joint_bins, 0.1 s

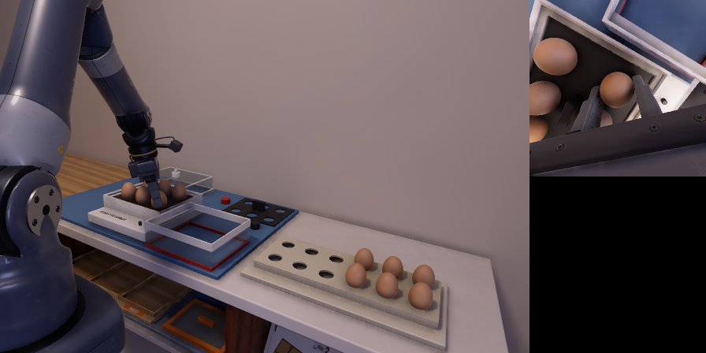R joints -26 37 94 -17 45 82, 478 155 86, 15 -15 -98, -70 -71 0, 40. Torso joints 547. Base. Camera -139 -481 426, 85 44 -29, 48 -88 6

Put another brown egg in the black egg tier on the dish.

128 128 128 128 128 128 128 128 128 128 128
